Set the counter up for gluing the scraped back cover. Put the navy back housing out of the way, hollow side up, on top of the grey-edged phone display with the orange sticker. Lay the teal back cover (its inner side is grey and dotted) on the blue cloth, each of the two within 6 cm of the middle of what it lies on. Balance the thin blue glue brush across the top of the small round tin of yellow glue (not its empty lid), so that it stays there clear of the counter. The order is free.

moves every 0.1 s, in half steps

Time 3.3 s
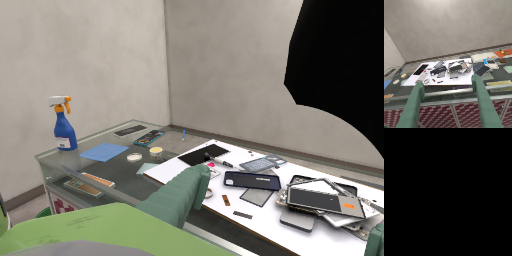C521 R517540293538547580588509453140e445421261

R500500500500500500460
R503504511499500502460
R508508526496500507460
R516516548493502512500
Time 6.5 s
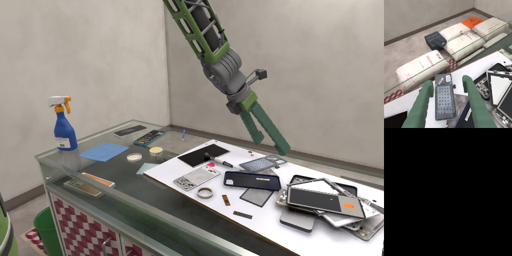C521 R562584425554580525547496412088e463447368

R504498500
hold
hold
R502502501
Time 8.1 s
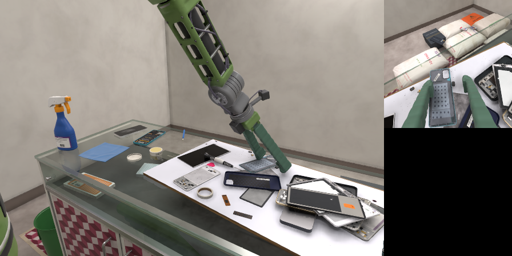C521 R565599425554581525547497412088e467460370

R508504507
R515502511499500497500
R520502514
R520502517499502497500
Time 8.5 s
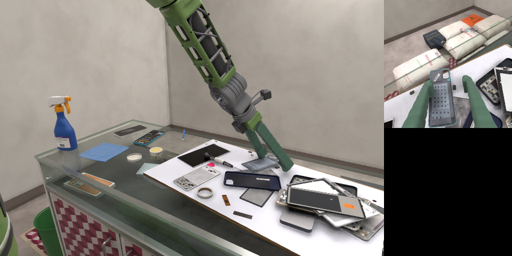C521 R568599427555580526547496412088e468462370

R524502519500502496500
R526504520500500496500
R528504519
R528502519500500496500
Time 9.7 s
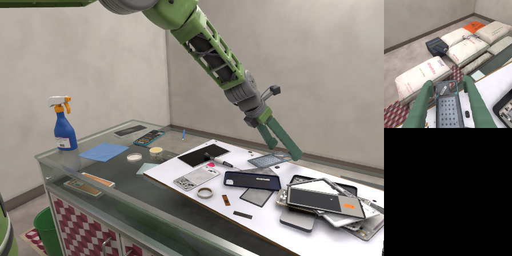C521 R581597441559576529546499411088e468476373

R518500520505500499500
R513500514
hold
R503500502501498498500
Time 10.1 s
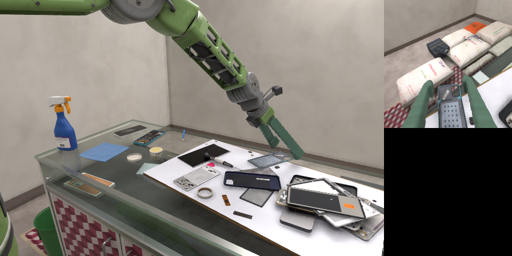C521 R583597443559575531546500411088e469480373

R502498501
hold
R500502500
R497510498499502502500
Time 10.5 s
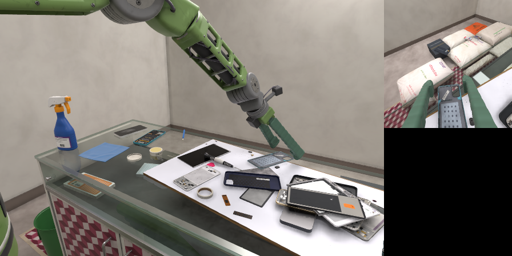C521 R583598443559575531547500411088e469480373

R493520496
R495524497
R498524499
R500514500
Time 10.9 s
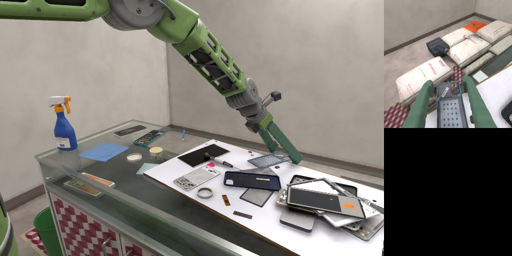C521 R582602443559575530546500411088e469483374

R498508499
hold
hold
R499502497499502502472
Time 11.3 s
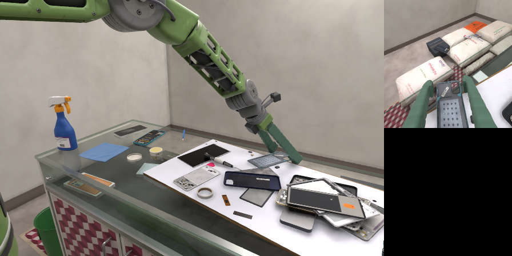C521 R582602443559575530546500411088e469484374

hold
hold
hold
hold
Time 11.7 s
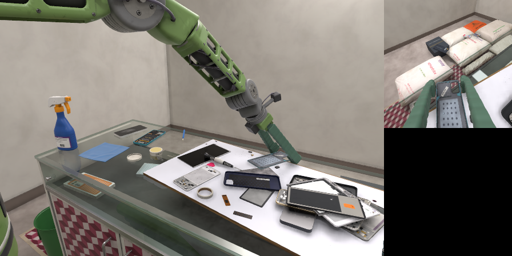C521 R582603442558576530546500411073e469484374

hold
hold
hold
hold
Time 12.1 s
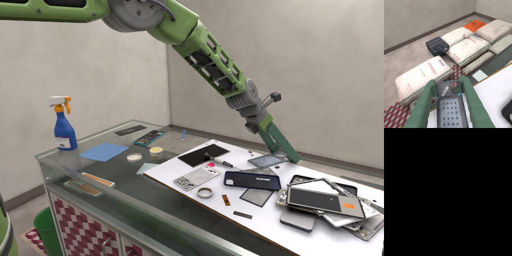C521 R582603442558576530546500411071e469484374

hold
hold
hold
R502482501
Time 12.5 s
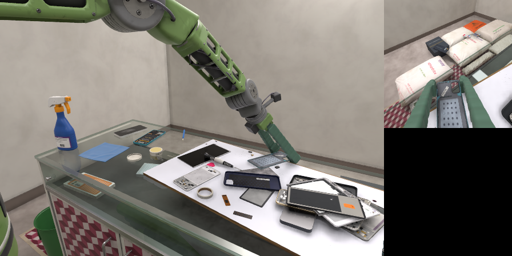C521 R582602442558576530546500411070e469484374

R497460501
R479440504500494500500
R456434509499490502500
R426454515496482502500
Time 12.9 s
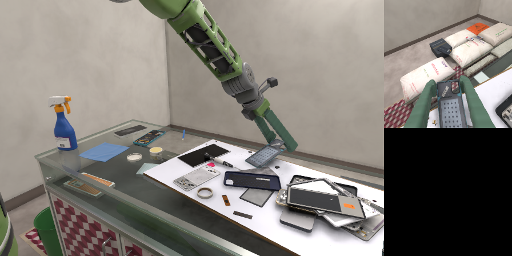C521 R576589444557575533551499414072e467470374

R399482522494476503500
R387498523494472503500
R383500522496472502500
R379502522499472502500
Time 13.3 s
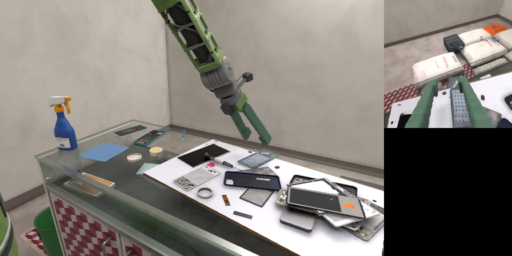C521 R553588450549577541567497426060e462455375

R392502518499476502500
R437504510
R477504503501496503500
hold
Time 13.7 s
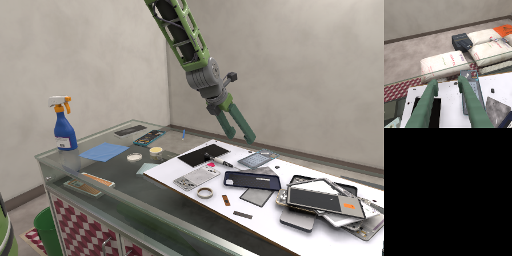C521 R543588452545577545573497432060e458449376

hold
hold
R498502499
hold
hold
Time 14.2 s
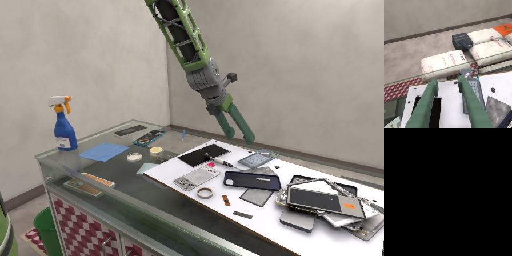C521 R542588452544577545573498432060e458449376

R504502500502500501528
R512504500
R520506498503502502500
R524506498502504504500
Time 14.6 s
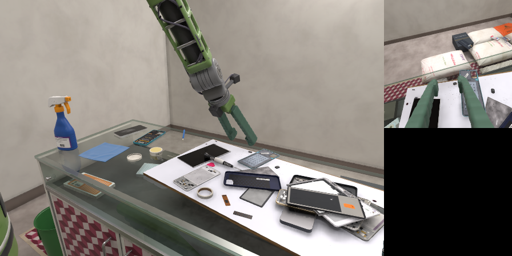C521 R545589451544577546573499431060e460451375

R529508498502502504500
R532508497504502505500
R532510497504504505500
R532508497
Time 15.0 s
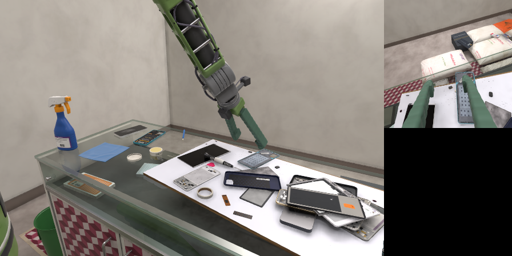C521 R551591451542577547571504430088e463456374

R531510499502504501500
R533508498501504503500
R532508497499504502500
R533508498498504499500
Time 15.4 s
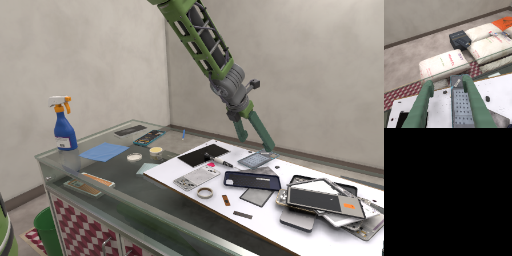C521 R558593450542578546569505428088e466461373

R533508498498506499500
R532510497498506499500
R532508500498506499500
R531510499497506498500
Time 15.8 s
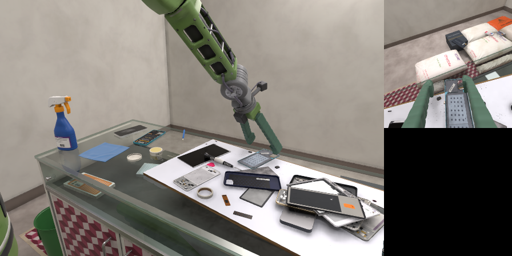C521 R565595449544579543566504425088e467467373

R531508499498506496500
R526508499498506496500
R520504498498504496500
R513504498499502497500
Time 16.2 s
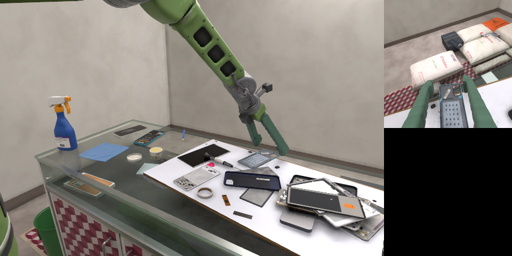C521 R570597449547579540564500423088e468473373

hold
hold
hold
R500512500501502498500
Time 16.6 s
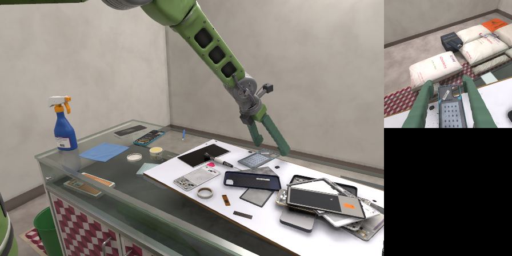C521 R571597449548578540563500423088e468473373

R500524500
R499528502
R502522501
R502512501
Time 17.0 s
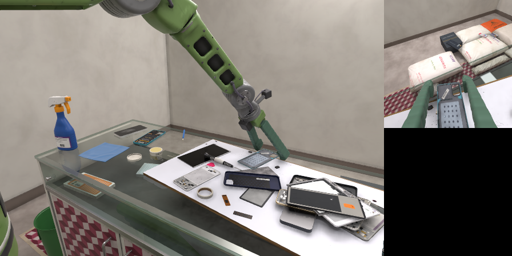C521 R571602449549577540563500422088e468478374

R500508500
hold
hold
R498500499500502500472
